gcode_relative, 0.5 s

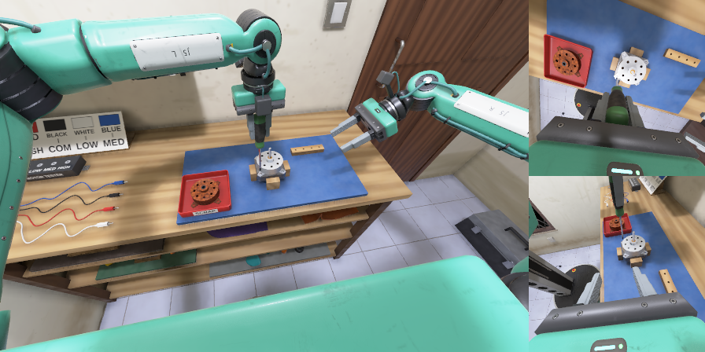R 509 -295 201, -1 82 -58, 100 0 0, 58. L 539 -74 233, 0 0 -100, 13 -99 0, 29. Base. Head -10 50. Camera 131 -16 548, 63 -11 -77, -17 -98 0

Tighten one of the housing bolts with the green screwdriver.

T2 G91 G1 X-0.6 Y0.3 Z-13.5 A0.1 B0.1 C18.8 S0.0
